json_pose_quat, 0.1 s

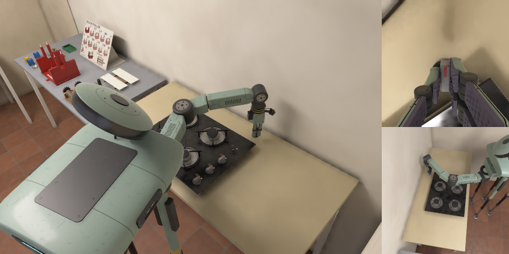R 790 -255 890, 1 1 -100, -87 -50 -1, 11. Base. Camera -347 -547 1972, 64 38 -66, 45 -89 -8
{"arm": {"position": [0.790, -0.255, 0.890], "rotation": [0.004, -0.866, 0.500, -0.001], "gripper": 0.011}, "base": [0.000, 0.000, 0.000]}

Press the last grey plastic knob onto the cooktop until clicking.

{"arm": {"position": [0.745, -0.237, 0.923], "rotation": [0.004, -0.911, 0.412, 0.001], "gripper": 0.000}}
